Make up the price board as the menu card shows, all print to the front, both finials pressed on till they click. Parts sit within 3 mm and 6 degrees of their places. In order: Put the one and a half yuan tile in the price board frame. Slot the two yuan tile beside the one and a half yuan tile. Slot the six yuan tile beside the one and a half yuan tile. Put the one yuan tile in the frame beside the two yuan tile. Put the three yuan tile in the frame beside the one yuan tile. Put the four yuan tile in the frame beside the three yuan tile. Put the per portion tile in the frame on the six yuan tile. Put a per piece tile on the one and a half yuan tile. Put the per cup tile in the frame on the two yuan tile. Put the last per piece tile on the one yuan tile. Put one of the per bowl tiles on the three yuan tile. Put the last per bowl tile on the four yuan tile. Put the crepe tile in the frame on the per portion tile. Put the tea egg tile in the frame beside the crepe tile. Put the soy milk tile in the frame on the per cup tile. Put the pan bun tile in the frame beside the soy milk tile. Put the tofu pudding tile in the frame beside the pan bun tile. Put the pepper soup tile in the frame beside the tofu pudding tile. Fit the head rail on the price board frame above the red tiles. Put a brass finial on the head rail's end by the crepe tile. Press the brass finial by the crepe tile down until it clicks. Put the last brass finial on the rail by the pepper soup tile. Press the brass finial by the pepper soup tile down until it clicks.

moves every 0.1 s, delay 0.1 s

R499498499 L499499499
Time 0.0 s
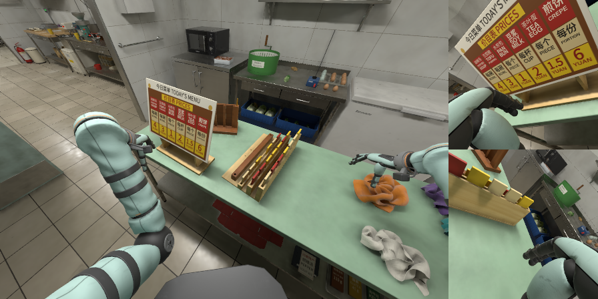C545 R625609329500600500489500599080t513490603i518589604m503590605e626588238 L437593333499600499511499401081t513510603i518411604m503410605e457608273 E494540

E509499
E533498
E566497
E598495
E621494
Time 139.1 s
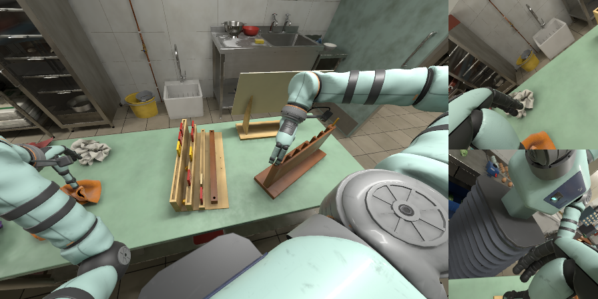C550 R537588314495599487437487423022t513522605i520557606m505557605e608526303 L402591303500600499548499412081t513510603i518411604m503410605e438607252 E471546

R442508489495527498500e479498526
R442513492495526499500
R443518496495526500500
R446524500496524500500
R449531504496522501500
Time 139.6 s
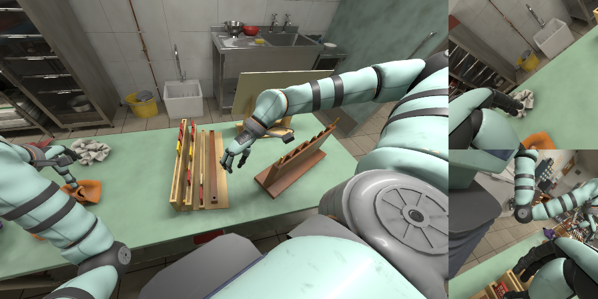C550 R506596310493598481408486463022t513522605i520557606m505557605e592526320 L403591303500600499548499412081t513510603i518411604m503410605e439607252 E471546

R455538509497519501500
R462543513498515501500
R471545516499511501500
R480543517499507501500
R489533514
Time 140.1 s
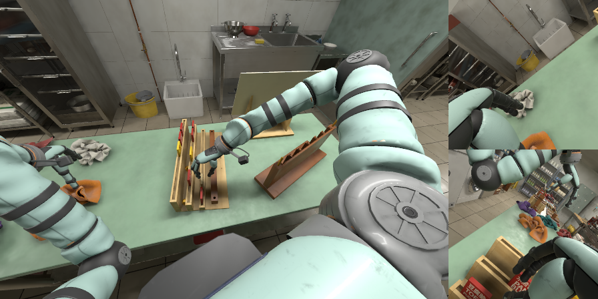C550 R485618317488597477402485490022t513522605i520557606m505557605e571539333 L403591303500600499548499412081t513510603i518411604m503410605e439607252 E471546

R495521509501502501500
R498509504
hold
hold
hold
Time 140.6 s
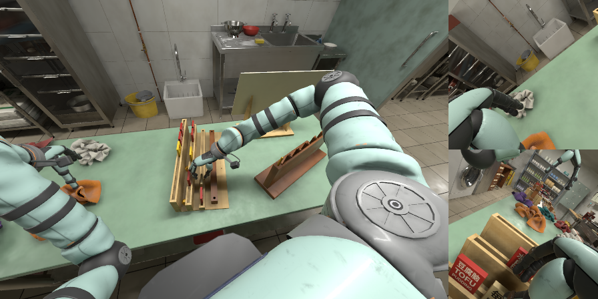C550 R483626321486597478402484492022t513522605i520557606m505557605e570544334 L403591303500600499548499412081t513510603i518411604m503410605e439607252 E471546

R500510499t500504500i500496500m500497500
R500519499t500507500i500493500m500495500
R500517499m500495500
R500511500501500500500t500506500i500493500m500494500
Rt499506500i500493500m500495500
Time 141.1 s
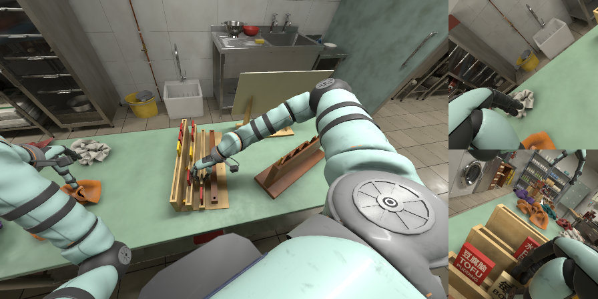C550 R483633321486597478402484492011t513528605i520550606m505552606e569550334 L403591303500600499548499412081t513510603i518411604m503410605e439607252 E471546

R500500498t499506500i500493500m500494500
Rt500501499i499498499m500494500
Rt500505498i499496498m500499499
R500498499t501510497i499494498m500498498
R500493499t501515495i499492497m500497497
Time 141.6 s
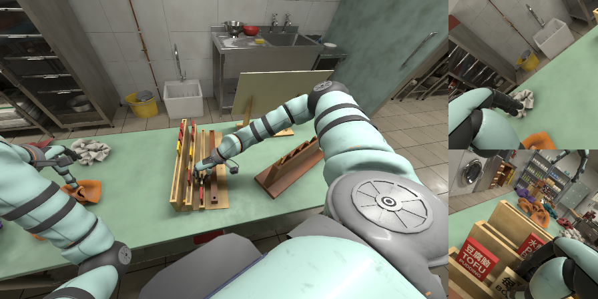C550 R483634321486597478402484492005t513529605i520546606m505546606e569550334 L403591303500600499548499412081t513510603i518411604m503410605e439607252 E471546

R499486499t502517495i498491497m500494497
R499474498
R500462496500499500500i497491497
R506453489500498500500
R513446482500497500500
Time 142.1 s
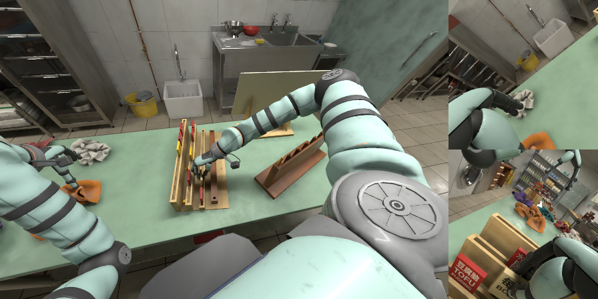C550 R483624321486597479402484492003t512531605i521546606m506547605e570541333 L403591303500600499548499412081t513510603i518411604m503410605e439607252 E471546

R522444480500494499500
R529445482499490499500
R537449486499486499500
R544455491499482499500
R550462496499479499500
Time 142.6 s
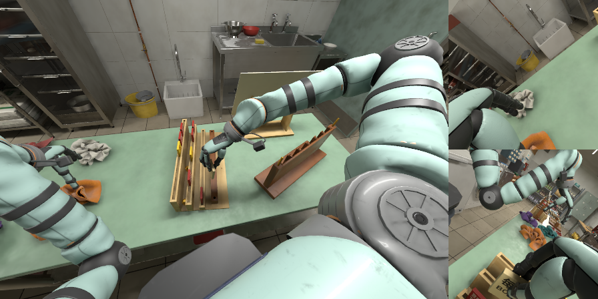C550 R499593312491597478404485475003t512531605i521545606m506547605e593524319 L403591303500600499548499412081t513510603i518411604m503410605e439607252 E471546

R554468500499477498500
R556474505500475498500
R557480508500474498500
R558485510499474498500
R559489513500473498500t504516494m499493497
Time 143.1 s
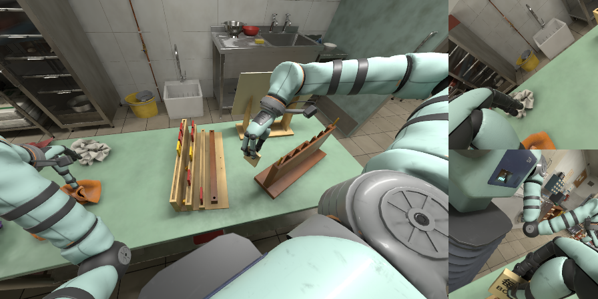C550 R527579314501597477422486440003t512531605i521545606m506547605e605524307 L403591303500600499548499412081t513510603i518411604m503410605e439607252 E471546

R558492516500472498500
R558495517500472497500
R557498518500473497500
R557501520501473498500
R556503522501473498500
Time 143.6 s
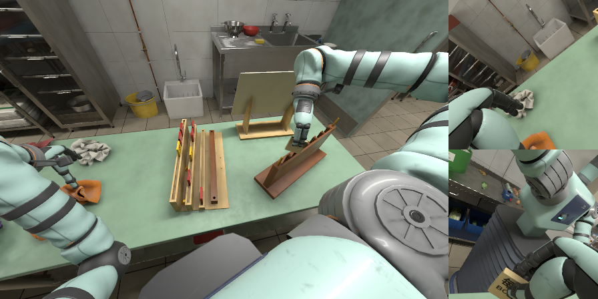C550 R563577324513597482465488407003t512531605i521545606m505547605e609525301 L402591303500600499548499412081t513510603i518411604m503410605e439607252 E471546

R553504522501474497500
R541504518501479498500
R528504513500485498500
R523504511500488498500e495497504
R522503511501488499500e496495502
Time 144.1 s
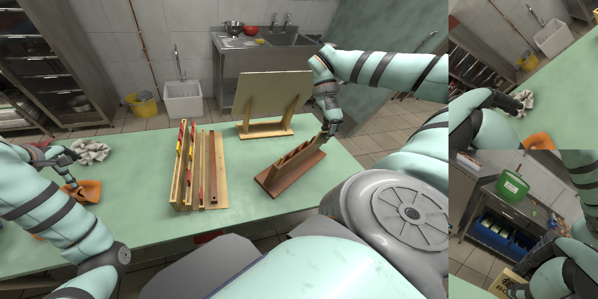C550 R585580335520597489501489401003t512531605i521545606m505547605e608525302 L402591303500600499548499412081t513510603i518411604m503410605e438607252 E471546

R527503514501486499500e496495503
R538508523501481499500e495497505
R546512531501476499500e493498508
R547514537501475499500e490499512
R541515541502477499500e487503518
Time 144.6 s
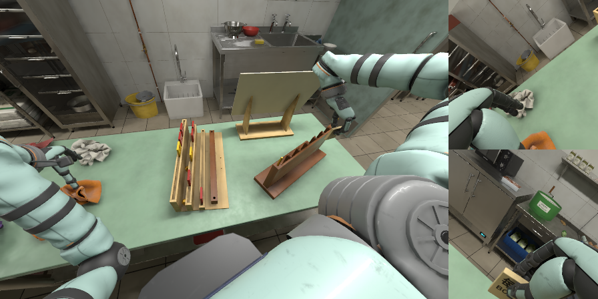C550 R605585348521598497535490407003t513531605i521545606m505547605e605524306 L402591303500600499548499412081t513510603i518411604m503410605e438607252 E471546

R529516543502481499500
R518514540502485499500
R507509529502491499500
R500505516
R498501506
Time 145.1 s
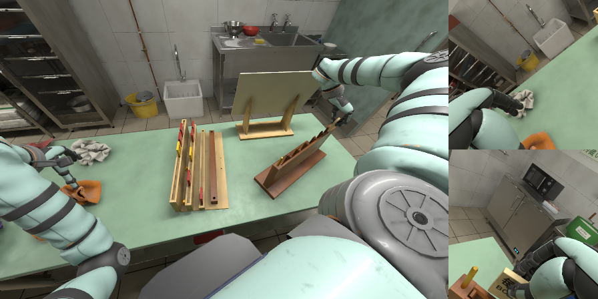C550 R616593368521598504557490419003t513531605i521545606m505547605e596528317 L402592303500600499548499412081t513510603i518411604m503410605e438607251 E471546

R499498501501499500500
R500498499501499500500
hold
Rt505516494
R500498498501502500500
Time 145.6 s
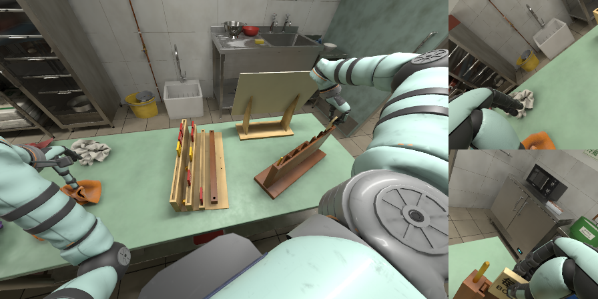C550 R616594370522598505558491419003t513531605i521545606m505547605e595528317 L402591303500600499548499412081t513510603i518411604m503410605e438607252 E471546

R500499497502506500500
R501501496503508500500
R501502497
R500503498
R499505498
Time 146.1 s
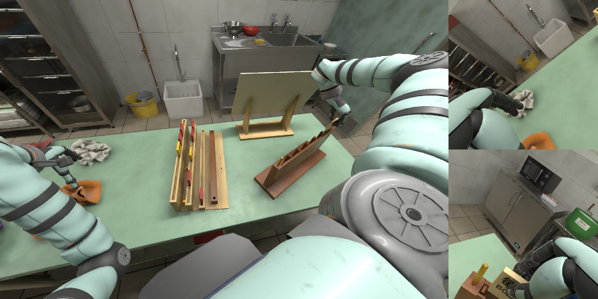C550 R617595369522597506551494414003t513531605i521546606m505547605e596529318 L402591303500600499548499412081t513510603i518411604m503410605e438607252 E471546

R499507498
R500509499
R500511499
R499511498
R499508498
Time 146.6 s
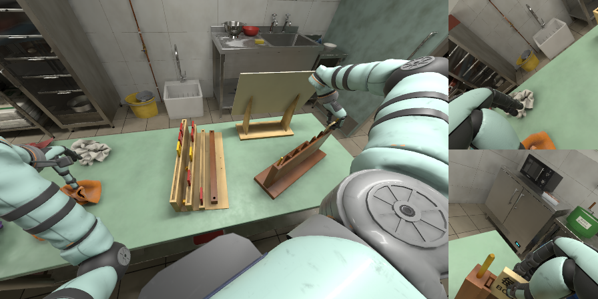C550 R617601369522597506551494414003t513531605i521546606m505547605e595532319 L402591303500600499548499412081t513510603i518411604m503410605e438607252 E471546

R500503498
hold
hold
hold
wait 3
R500497498
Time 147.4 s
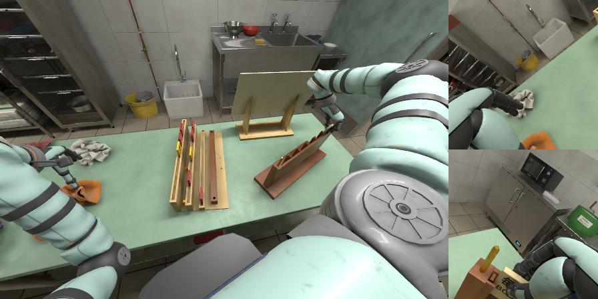C550 R617603369522597506551494414003t513530605i521545606m505547605e595532319 L402591303500600499548499412081t513510603i518411604m503410605e438607252 E471546

Rt503516495
hold
hold
Rt502510497i498495498m500496498
R500497498t501502500i500499500m500499500
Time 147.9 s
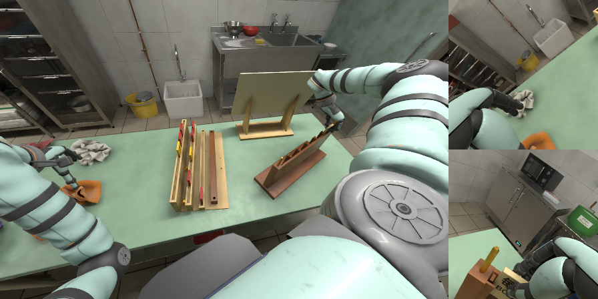C550 R617603369522597506551494414003t513530605i521545606m505547605e595532319 L402591303500600499548499412081t513510603i518411604m503410605e438607252 E471546

R500496498t500499500i500501500m500501500
Rt500499500i500501500m500502500
R499496499t500498499i500502499m500502499
R499495499i500503500m500503500
R499492498t500494499i499509499m500507500
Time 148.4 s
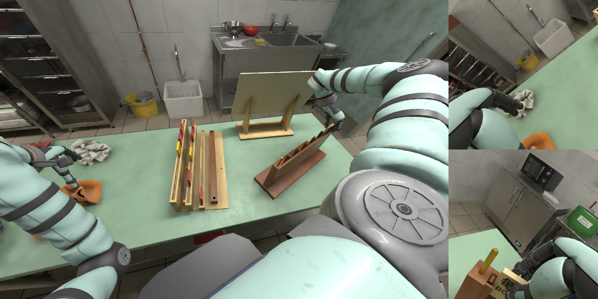C550 R617602369522597506551494414008t513528605i521547606m506549605e595532319 L402591303500600499548499412081t513510603i518411604m503410605e438607252 E471546

R499489497500501500500t500493499i499510499m500508500
R497486491t500495500i499507500m500505500
R491484483500502501500t500498500i500503500
R474485474499508502500
R457486469498515503500
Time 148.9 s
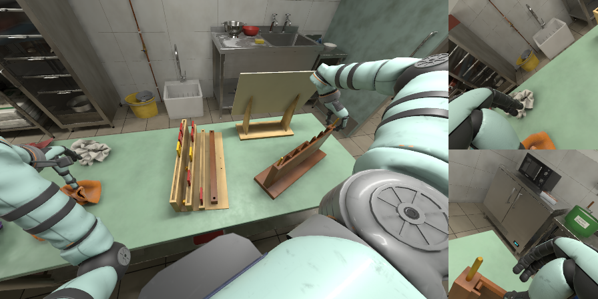C550 R613596364521598506549494413023t513521605i520557606m506557605e599527314 L402591303500600499548499412081t513510603i518411604m503410605e438607252 E471546

R447486475498519504500
R442486483499522505500
R439486490499523505500
R439486494499523506500
R439487496499524506500
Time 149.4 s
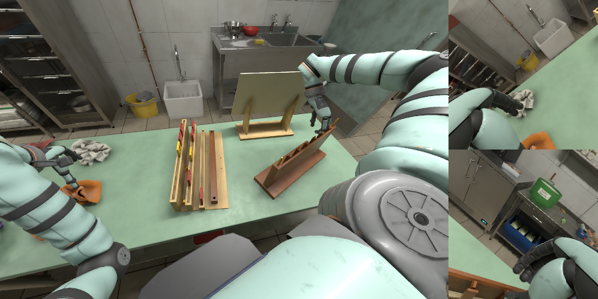C550 R583589355515599498514496401023t513522605i520557605m506557605e597526316 L402592303500600499548499412081t513510603i518411604m503410605e438607252 E471546

R439488498500524506500
R438489501501524506500
R438490503501525506500e485503512
R439491504502525506500e486503511
R438491506503524506500
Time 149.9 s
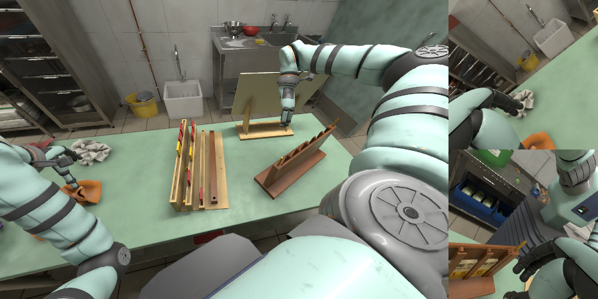C550 R550584355504600495469497405023t513522605i520557605m506557605e590527322 L402591303500600499548499412081t513510603i518411604m503410605e438607252 E471546

R438493508503524506500
R439496509503525506500
R439498510504525506500
R439499512505525505500
R439501514505524504500
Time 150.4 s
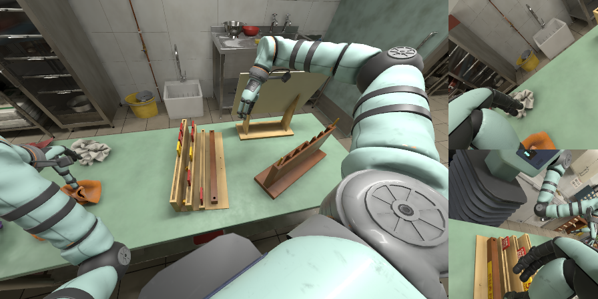C550 R520582360496600501434498425023t513522605i520557605m506557605e583530326 L403591303500600499548499412081t513510603i518411604m503410605e439607252 E471546

R440505516505524504500
R441509518505524504500
R443514520505524504500
R446520523506522503500
R450526525506521502500
